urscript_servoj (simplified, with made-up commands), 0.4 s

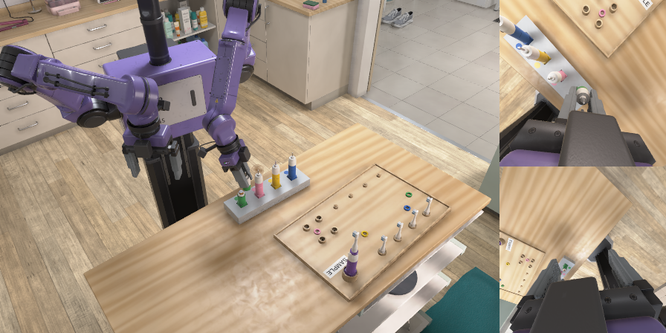R joints 152 28 46 94 109 104 -137, 474 -160 366, 0 0 -100, -57 -82 0, 94. L joints 157 -3 35 126 -37 -47 132, 397 103 152, 23 22 -95, 71 -70 1, 25. Torso joints 786. Base. Camera 1244 -270 1004, -69 32 -65, 46 89 -5
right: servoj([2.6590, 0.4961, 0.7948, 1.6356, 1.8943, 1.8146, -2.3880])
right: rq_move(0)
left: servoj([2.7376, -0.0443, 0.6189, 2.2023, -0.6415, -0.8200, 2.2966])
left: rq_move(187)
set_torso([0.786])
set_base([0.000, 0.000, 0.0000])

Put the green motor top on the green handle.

right: servoj([2.6607, 0.4973, 0.7955, 1.6378, 1.8944, 1.8134, -2.3861])
left: servoj([2.7315, -0.1386, 0.6468, 2.2132, -0.5853, -0.7764, 2.4032])
left: rq_move(255)
set_base([0.000, 0.000, 0.0001])
